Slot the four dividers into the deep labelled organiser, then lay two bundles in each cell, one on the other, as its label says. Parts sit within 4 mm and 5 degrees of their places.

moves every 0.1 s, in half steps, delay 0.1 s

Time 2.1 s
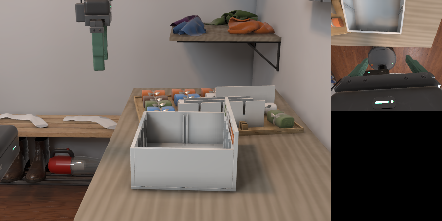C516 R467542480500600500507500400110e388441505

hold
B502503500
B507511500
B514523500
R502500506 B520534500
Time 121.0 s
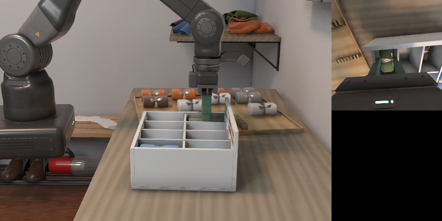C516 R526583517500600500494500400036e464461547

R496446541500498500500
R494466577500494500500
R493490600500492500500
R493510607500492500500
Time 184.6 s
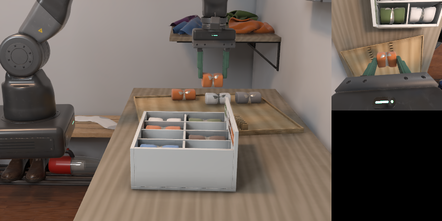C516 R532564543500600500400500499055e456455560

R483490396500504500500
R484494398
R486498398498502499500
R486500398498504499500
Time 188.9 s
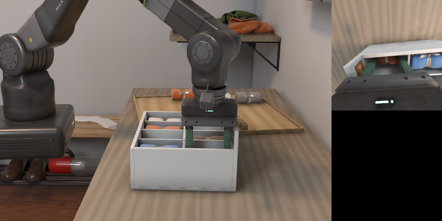C516 R522592468500600500400500506064e470475519

hold
R499470502
R499438502
R497410505500498500500
R500402513500496500490
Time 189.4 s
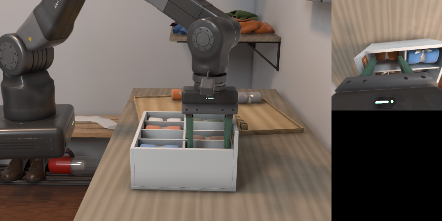C516 R523580469500600500400500506064e466470522

R505422544500486500500
R511450578501476502500
R514476600501470502500
R514492607500466500500
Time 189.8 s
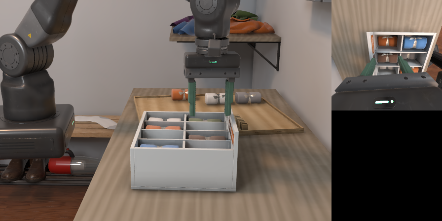C516 R525568483500600500401500490054e461462532

R514498609500466500500
R514498609502466499500
R515498610502466499500
R514498609500466500500
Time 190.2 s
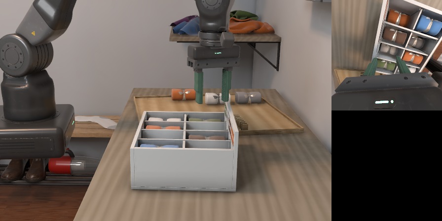C516 R528568507500600500407500464054e460459544

R514500609500466500500
R514500609502466499500
R514506609502466499500
R516514608500466500500
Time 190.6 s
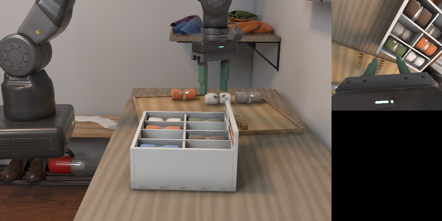C516 R532569531500600500419500441054e459457555

R516518606500466500500
R516520606502466499500
R513522605502468499500
R515522604500468500500
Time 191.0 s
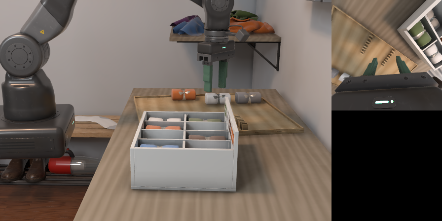C516 R535574555500600500437500422054e462459565

R516522606500466500500
R514522607502466499500
R513520605502468499500
R515520604502468499500
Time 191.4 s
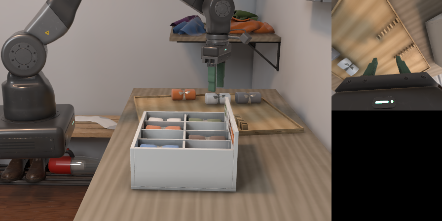C516 R539579578500600499459499409054e466463577

R515522604502466499500
R515522604500466500500
R515522604500466500500
R515522604502468499500
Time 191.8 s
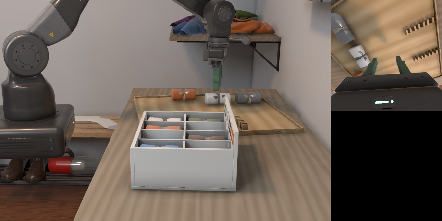C516 R542584602500600499484499401054e470469589

R515520596502470499500
R511516584502472499500
R508512560502480499500
R505506536502488499500
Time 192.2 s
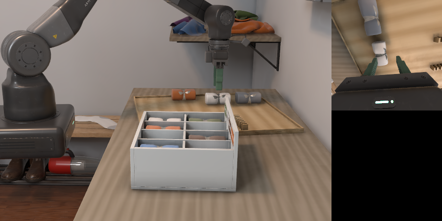C516 R545588620500600500504500400054e472476599

R503502516
R499500504500498500500
hold
hold
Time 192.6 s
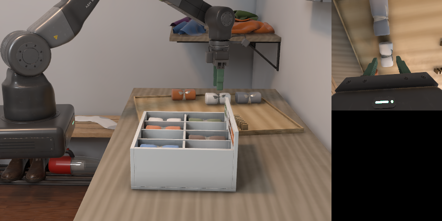C516 R545589623500600500507500400054e473477600

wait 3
R499498496
R498498494
hold
hold
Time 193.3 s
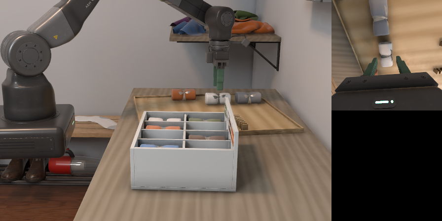C516 R545589622500600500507500400054e473477600

hold
R500520500
R500538500499502498500
R500540500
R498528499500502500461
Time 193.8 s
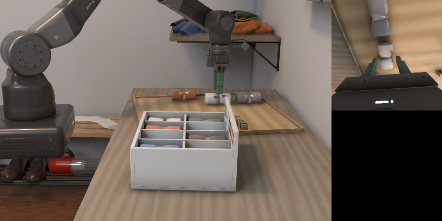C516 R546594622500600499506499400054e475480601

R497516497
hold
R498500499
hold
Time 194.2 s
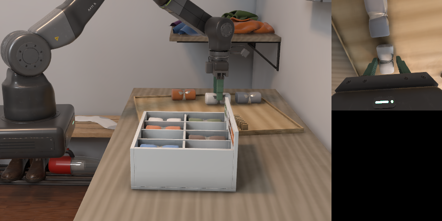C516 R546598622500600499505499400044e476481602

hold
hold
hold
R499500498
